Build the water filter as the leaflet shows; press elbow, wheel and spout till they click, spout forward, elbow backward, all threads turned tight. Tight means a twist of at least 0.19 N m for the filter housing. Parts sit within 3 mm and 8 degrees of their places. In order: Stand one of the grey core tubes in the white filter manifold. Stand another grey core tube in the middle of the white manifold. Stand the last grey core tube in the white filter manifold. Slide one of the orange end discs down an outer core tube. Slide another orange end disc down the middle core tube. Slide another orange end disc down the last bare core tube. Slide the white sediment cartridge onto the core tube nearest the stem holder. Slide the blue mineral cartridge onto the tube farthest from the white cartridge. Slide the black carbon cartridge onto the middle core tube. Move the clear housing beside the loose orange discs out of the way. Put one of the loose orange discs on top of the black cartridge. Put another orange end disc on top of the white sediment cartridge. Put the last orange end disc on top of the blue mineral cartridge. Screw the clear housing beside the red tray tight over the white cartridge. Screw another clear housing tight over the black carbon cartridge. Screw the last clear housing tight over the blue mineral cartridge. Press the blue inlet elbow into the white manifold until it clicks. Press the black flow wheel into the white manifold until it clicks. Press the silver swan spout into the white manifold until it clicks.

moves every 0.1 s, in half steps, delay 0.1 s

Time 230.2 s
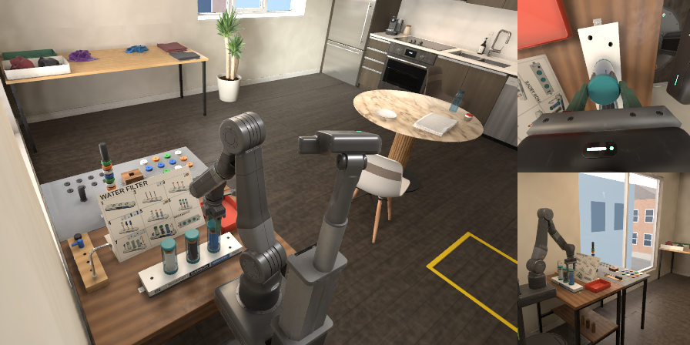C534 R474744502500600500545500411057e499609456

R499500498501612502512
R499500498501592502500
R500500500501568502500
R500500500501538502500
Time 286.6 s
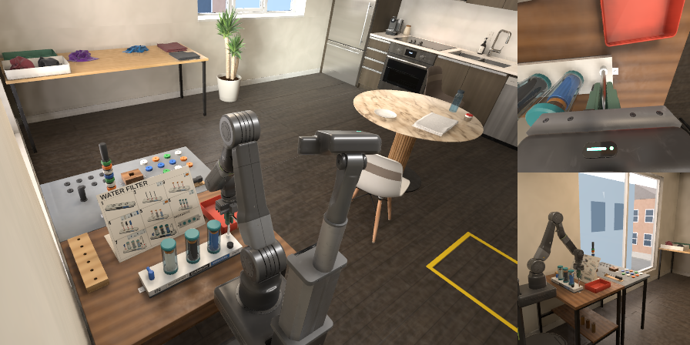C534 R489755520503600496580500560010e496617477

R501516497
R499520498
R500500500
R501500497
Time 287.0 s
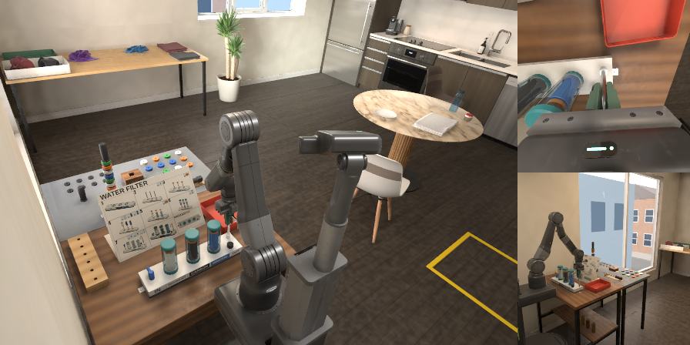C534 R489755520503600496580500560010e496617477

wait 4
R501496497
hold
R501494497
hold
hold
R501496497
R501500497500500500524
hold
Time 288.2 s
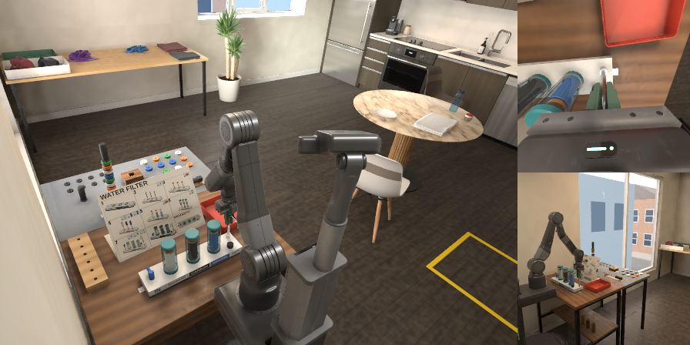C534 R489755520503600496580500560010e496617477

hold
hold
R501496497
R501480497
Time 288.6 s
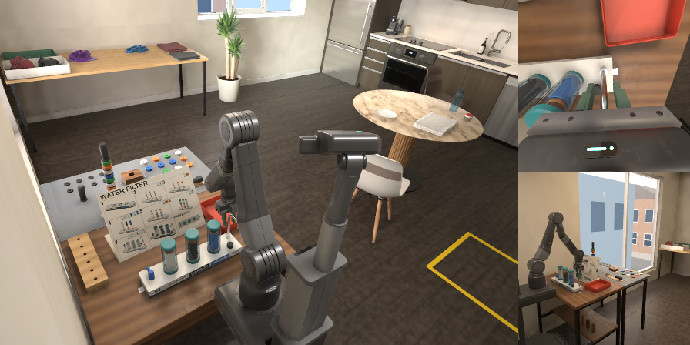C534 R489755520503600496580500560034e496617477

R501460497
R500424500
R500392500
R501380497
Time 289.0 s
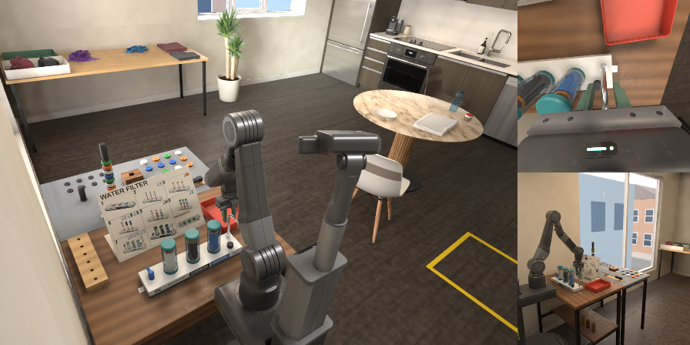C534 R488746520503600496580500560034e500613470

R505390493
R526426467
R544462442
R544486442
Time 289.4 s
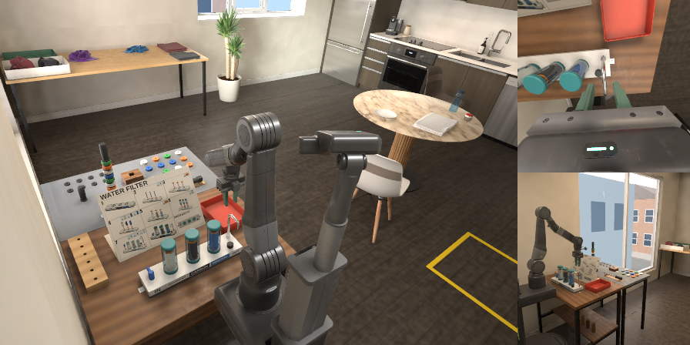C534 R491724517503600497580500560034e511607452

R533496459
R516500478
hold
hold
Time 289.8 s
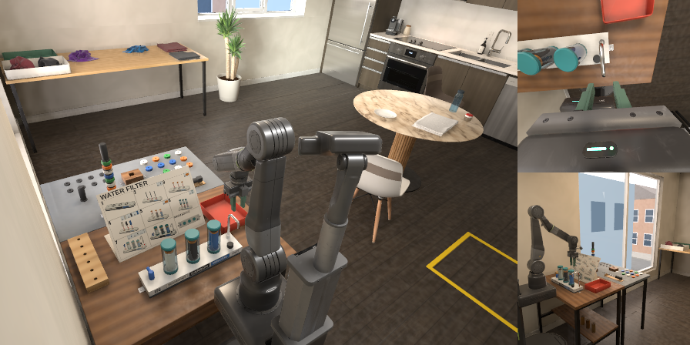C534 R498723508503600496580500560034e517605442

hold
R500500500
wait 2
R501500502
hold
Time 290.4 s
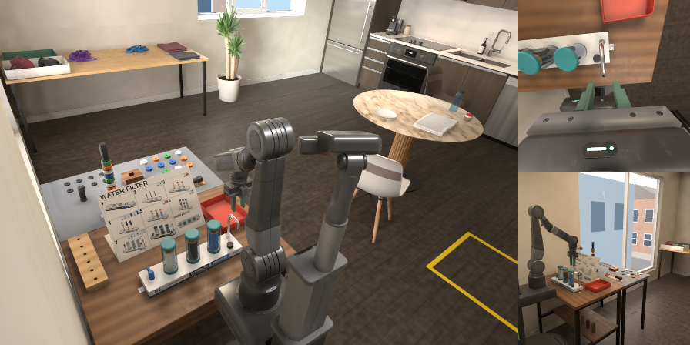C534 R498723508503600496580500560034e517605442

R500500500
hold
hold
hold
